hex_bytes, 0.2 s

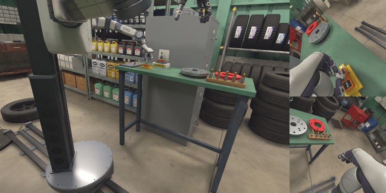R 182 -80 674, 0 100 0, 98 0 22, 96, tips 15 -12 123, 21 106 124, 4 106 125, -13 107 122, -28 104 102. L 30 190 1268, -1 100 1, -80 -1 60, 7, tips 17 -31 107, 18 -63 108, 6 -43 74, -10 -40 65, -21 -39 59. Base. Camera 1129, 2 38 93, 100 -5 0

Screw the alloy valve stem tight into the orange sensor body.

8008008008008008000008008008008008008008008008008008008008008008007FE7FF7FE80B7FA4FAEE4800800800800800800800800800800800800800800800800800800
